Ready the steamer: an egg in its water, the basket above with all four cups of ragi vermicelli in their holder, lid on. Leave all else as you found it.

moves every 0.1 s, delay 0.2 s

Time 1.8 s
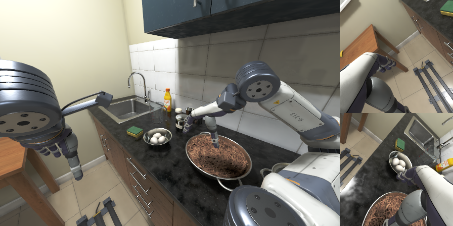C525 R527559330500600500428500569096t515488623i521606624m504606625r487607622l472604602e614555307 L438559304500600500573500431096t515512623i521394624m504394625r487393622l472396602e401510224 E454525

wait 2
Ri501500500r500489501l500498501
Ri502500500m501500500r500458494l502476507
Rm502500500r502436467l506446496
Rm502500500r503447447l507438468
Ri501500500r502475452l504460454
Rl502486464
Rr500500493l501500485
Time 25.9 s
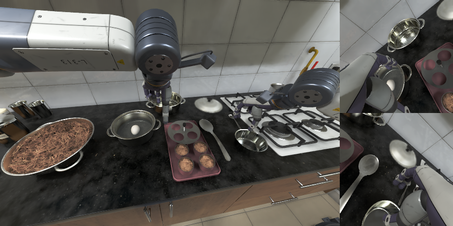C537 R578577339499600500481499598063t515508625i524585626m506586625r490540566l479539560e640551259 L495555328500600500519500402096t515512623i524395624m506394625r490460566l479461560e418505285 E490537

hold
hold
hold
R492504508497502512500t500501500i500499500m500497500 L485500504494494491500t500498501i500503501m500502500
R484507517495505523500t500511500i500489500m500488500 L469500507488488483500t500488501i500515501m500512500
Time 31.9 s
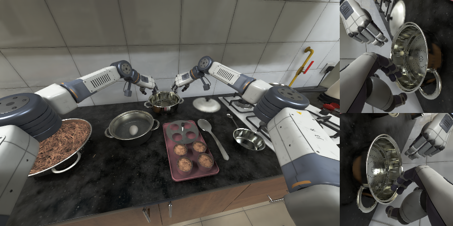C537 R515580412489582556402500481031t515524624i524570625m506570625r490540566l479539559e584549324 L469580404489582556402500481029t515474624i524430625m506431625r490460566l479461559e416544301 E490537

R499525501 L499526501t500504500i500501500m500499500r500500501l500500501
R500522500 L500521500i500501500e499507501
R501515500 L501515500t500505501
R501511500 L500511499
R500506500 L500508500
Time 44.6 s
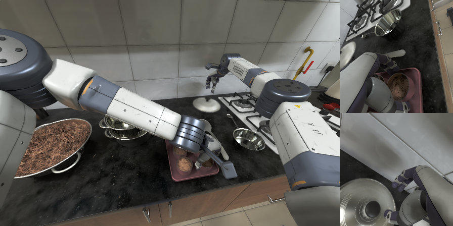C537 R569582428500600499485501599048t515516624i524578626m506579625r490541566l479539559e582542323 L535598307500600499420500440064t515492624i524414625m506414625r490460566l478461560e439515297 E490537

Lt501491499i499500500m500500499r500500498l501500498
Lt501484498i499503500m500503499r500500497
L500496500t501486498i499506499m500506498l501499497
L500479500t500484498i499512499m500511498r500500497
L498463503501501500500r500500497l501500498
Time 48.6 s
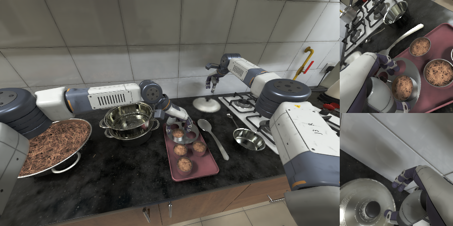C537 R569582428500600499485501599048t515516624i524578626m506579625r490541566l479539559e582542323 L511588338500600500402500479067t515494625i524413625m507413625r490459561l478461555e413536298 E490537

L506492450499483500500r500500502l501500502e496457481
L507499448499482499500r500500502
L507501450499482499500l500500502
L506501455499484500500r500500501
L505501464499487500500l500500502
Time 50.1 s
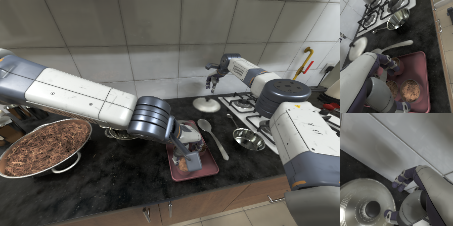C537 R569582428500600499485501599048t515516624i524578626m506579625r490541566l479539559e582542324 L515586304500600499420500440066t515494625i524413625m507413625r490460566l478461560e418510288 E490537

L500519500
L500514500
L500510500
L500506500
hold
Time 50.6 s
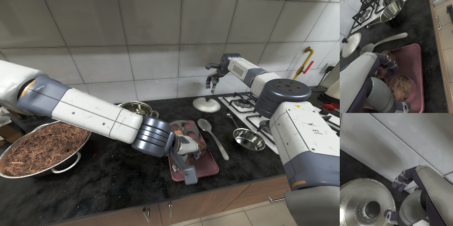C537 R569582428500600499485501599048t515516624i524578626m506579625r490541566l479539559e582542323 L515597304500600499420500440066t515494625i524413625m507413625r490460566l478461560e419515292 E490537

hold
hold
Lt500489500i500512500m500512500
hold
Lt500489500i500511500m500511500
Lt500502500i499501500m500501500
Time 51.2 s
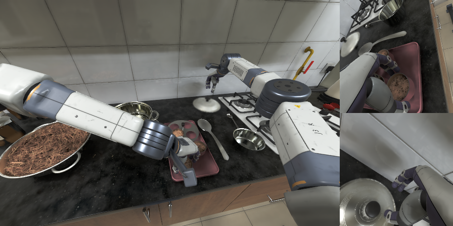C537 R569582428500600499485501599048t515516624i524578626m506579625r490541566l479539559e582542323 L515598303500600499420500440056t515490625i524418626m507418625r490460566l478461560e419516292 E490537

Lt500494499i499502499m500503499r500500499l501500499
Lt501487498i499505499m499505498r500500497l501500497
Lt501481497i499507499m499508498
Lt501483498r500500497
L500489500t501482498i499510499m500510498r500500497l501499497
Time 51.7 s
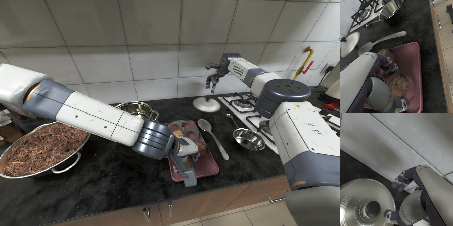C537 R569582428500600499485501599048t515516624i524578626m506579625r490541566l479539559e582542323 L515598304500600499420500440049t515486624i524422625m506422625r490460564l479461557e419516292 E490537

L500471500
L503459507500499500500t500483498r500500497e496477484
L507459520500496500500t500482497r500499497l500500498e501481488
L511470537500493500500e509491498
L515485549500491500500r500499497l500500498e518502508
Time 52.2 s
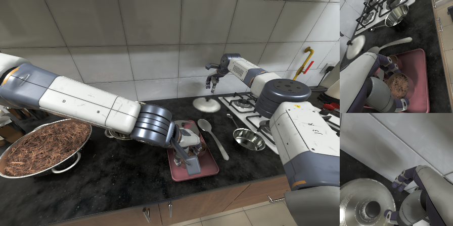C537 R569582428500600499485501599048t515516624i524578626m506579625r490541566l479539559e582542324 L516586306500600500421500439049t515487624i523423625m506423625r490460560l479460554e418510289 E490537

L517496556500490500500e524508513
L517500557500489500500e527511515
L516500554501489500500r500499499l500499499e527511514
L514500546501491500500e525510512
L510501532501494500500e518508508
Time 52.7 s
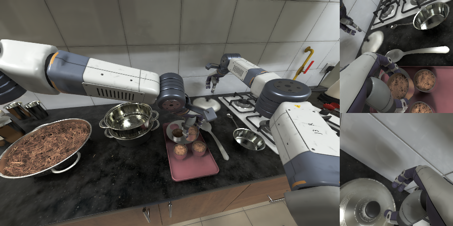C537 R569582428500600499485501599048t515516624i524578626m506579625r490541566l479539559e582542323 L523580331500600499432499426049t515487624i524423625m506422625r490459557l479460552e427511292 E490537

L504501515r499499499l500499499e509503503
Le502500500
L500499500
hold
L500501500
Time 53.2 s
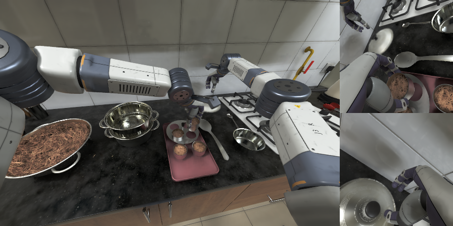C537 R569582428500600499485501599048t515516624i524578626m506579625r490541566l479539559e582542324 L527581342500600500438500422049t515487624i524423625m506422625r489457556l478458551e435514296 E490537

L501509501500499500500
L501518502
L501525501
L501527500
L500524500501500500500
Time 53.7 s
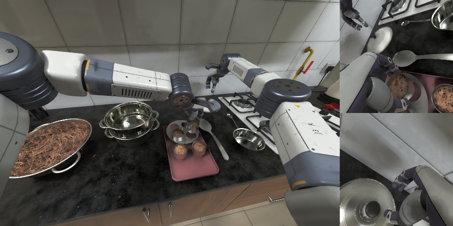C537 R569582428500600499485501599048t515516624i524578626m506579625r490541566l479539559e582542324 L527587343500600500438500421049t515487624i524423625m506422625r489457556l478458551e436516297 E490537

L500518500e504504503
L500513500e503503502
L500509500e502502501
L500505500
hold
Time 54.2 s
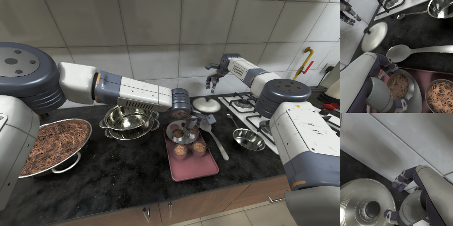C537 R569582428500600499485501599048t515516624i524578626m506579625r490541566l479539559e582542324 L527595343500600501438500421049t515487624i524423625m506423625r489457556l478458551e437519299 E490537

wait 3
Lt500491499i500504499m500505499
L500499500t500499500i500500501m500501500
Lt500502500i500498500m500498500
L500498500t500504500i500496500m500496500
Lt500508500i500490500m500490500r500501502l500501501
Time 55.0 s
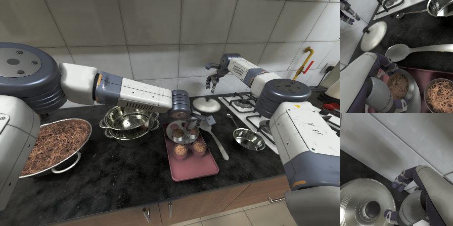C537 R569582428500600499485501599048t515516624i524578626m506579625r490541566l479539559e582542323 L527596343500600501438501421051t514488624i524422626m506422626r489457556l478458551e437519299 E490537

L500496500t500508500i500491500r501503503l501503503
L500487500t500503500m500494500r500502506l500501504
L500475498m500499500r500501504l501501503
L502468490500502500500r500500503l501500506
L504468479499505500500r500500502e494484490
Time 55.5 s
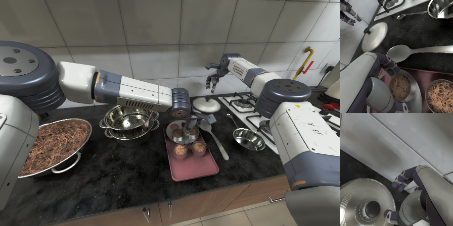C537 R569582428500600499485501599048t515516624i524578626m506579625r490541566l479539559e582542323 L527592343500600501438501421068t514496624i524412626m506412626r490460560l478460554e436517298 E490537

L507477468499508500500r500500502e495485491
L509490461500510500500t501499500r500500502e496489493
L508498462500510500500r500500502e497493495
L506500469499508500500r500500502e499495497
L503501483499505500500r500500502
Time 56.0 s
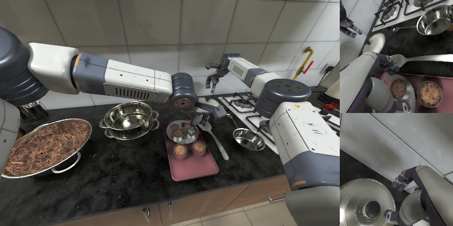C537 R569582428500600499485501599048t515516624i524578626m506579625r490541566l479539559e582542324 L530581331500600500431500428067t515494624i524412626m506413626r490460563l479461559e434512294 E490537

hold
hold
hold
hold
L502509499
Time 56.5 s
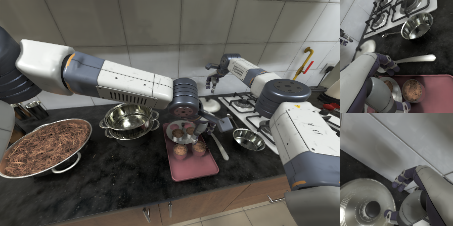C537 R569582428500600499485501599048t515516624i524578626m506579625r490541566l479539559e582542323 L532582323500600500425500434066t515494624i524412626m506413626r490460566l479461559e434511293 E490537

L503519499
L503527499
L501529500
L500525500e507508505
L500520500
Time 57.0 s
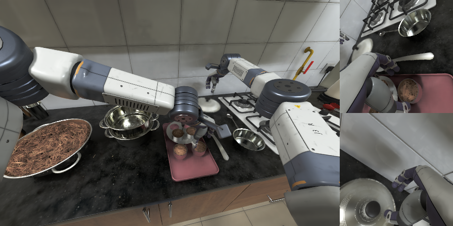C537 R569582428500600499485501599048t515516624i524578626m506579625r490541566l479539559e582542323 L532589322500600500425500434066t515494624i524412626m506413626r490460566l479461559e436514296 E490537

L500514500
L500509500
L500505500
hold
hold
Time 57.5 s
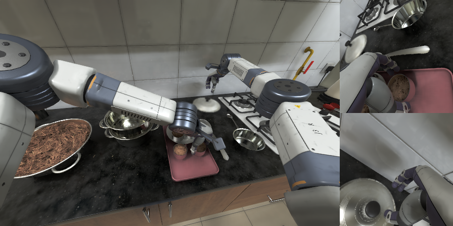C537 R569582428500600499485501599048t515516624i524578626m506579625r490541566l479539559e582542323 L532597322500600500425500434066t515494624i524412626m506413626r490460566l479461559e437517297 E490537

hold
Lt500488500i500511500m500512500
hold
Lt500489500i500511500m500511500
Lt500504500m500500499
Lt500497500i500501500m500503499
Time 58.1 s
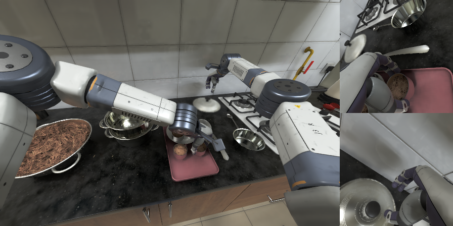C537 R569582428500600499485501599048t515516624i524578626m506579625r490541566l479539559e582542323 L533598322500600500425500434052t515487625i524420626m506420626r490460566l479461559e438517298 E490537

Lt500489499i499503499m500506498r500500498l500500498
Lt501480497i499505499m500508498r500500497
Li499507499m500508498l501500497
L500492500t501481497i500509499m500510498r500500497
L500477500m500511498r500500497l501499498
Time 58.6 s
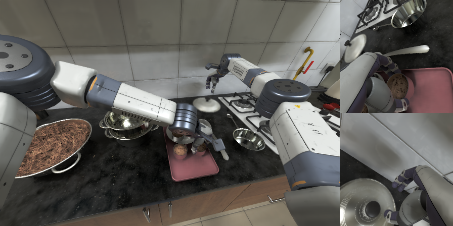C537 R569582428500600499485501599048t515516624i524578626m506579625r490541566l479539559e582542323 L532598322500600500425500434050t515486625i523423625m506421625r490460564l479460558e438517297 E490537

L499463503i499509499l500500498
L499456507500502500500r500500497l500500498e491486491
L496460518500505500500
L493472533500509501500r500499497l500499498
L490485544500512500500
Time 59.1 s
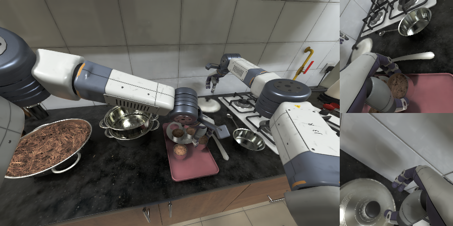C537 R569582428500600499485501599048t515516624i524578626m506579625r490541566l479539559e582542324 L532585324500600500425500434049t516486624i524423626m506421626r490460560l479460555e435512295 E490537

L489494549500513500500
L489499549500514500500r500499498l500499498
L490501548500514500500e507533514
L491505542501512500500
L493511532501509500500r499498499
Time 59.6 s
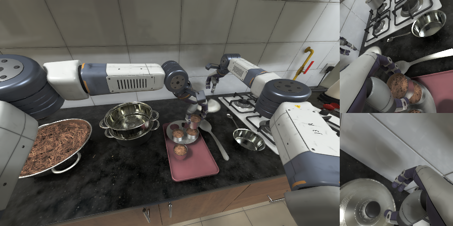C537 R569582428500600499485501599048t515516624i524578626m506579625r490541566l479539559e582542323 L527577347500600499412499452049t516486624i524423626m506421626r490459557l478459552e432529302 E490537

L496512520501506500500
L498507509
hold
hold
hold
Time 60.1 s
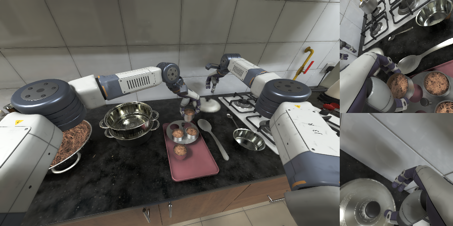C537 R569582428500600499485501599048t515516624i524578626m506579625r490541566l479539559e582542323 L524581359500600500407500463049t516486624i524423626m506421626r490457556l478458551e434536304 E490537

L500509500
L500518500
L500525500
L499526500e498511502
L500524500e499508501
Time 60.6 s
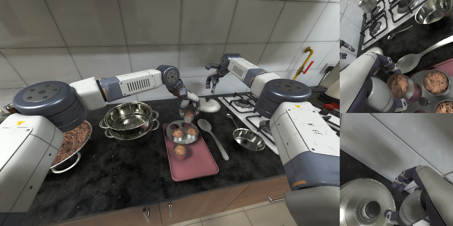C537 R569582428500600499485501599048t515516624i524578626m506579625r490541566l479539559e582542323 L524586359500600500407500463049t516486624i524423626m506421626r490457556l478458551e434539305 E490537

L500518500
L501513500
L500509500
hold
hold
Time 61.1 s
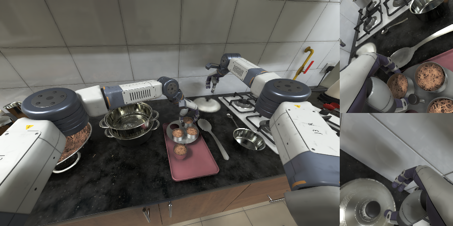C537 R569582428500600499485501599048t515516624i524578626m506579625r490541566l479539559e582542324 L524595359500600500407500463049t516486624i524423626m506422626r490457556l478458551e433543306 E490537

hold
Lt499486498i500506499m500508498
Lt500495500i500502500m500503500
L500499501t500501500i500499500m500499500
Lt500503500i500496500m500497500
L500499500t500504500i500494500m500495500
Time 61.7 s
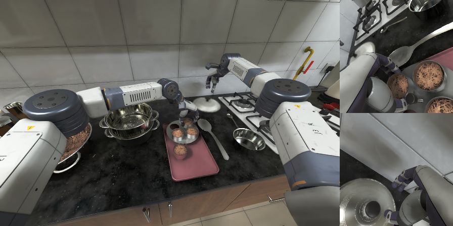C537 R569582428500600499485501599048t515516624i524578626m506579625r490541566l479539559e582542324 L524596359500600500407500463049t516487624i524423625m506422626r490457556l478458551e433543306 E490537

L500496500t500508500i500490500m500491500r500502504l500502504
L500485500t499507500m500493500r500501504l500501503
L500473498t499503500i500496500r500502507l501502506
L497466488500496500500l501501504
L494467476500491500500t500498500r500500504l500500503e483465489
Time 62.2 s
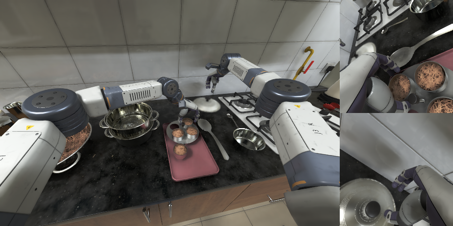C537 R569582428500600499485501599048t515516624i524578626m506579625r490541566l479539559e582542323 L524593359500600500407500463066t516495625i524413626m506413626r490459559l478460554e433542305 E490537

L490478465500487500500r500500502l500500502e476460484
L487490458500484500500t500499500r500500502
L486499455500483500500
L487501455500483500500r500500502l501500501
L487501454499483500500
